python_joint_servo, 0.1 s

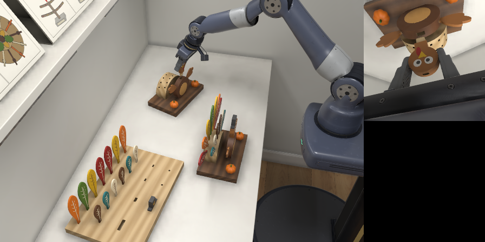R joints 20 58 59 1 39 -2, 690 -221 183, 38 -12 -92, 31 95 0, 45. Torso joints 577. Base. Camera 377 1083 1096, 17 -72 -68, -97 -23 0
arm.servo_j([0.342, 1.015, 1.035, 0.019, 0.682, -0.034])
arm.gripper.move(0.045)
torso.move(0.577)
base.move(0.000, 0.000, 0.000)

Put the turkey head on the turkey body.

arm.servo_j([0.342, 1.012, 1.042, 0.019, 0.674, -0.030])
arm.gripper.move(0.035)
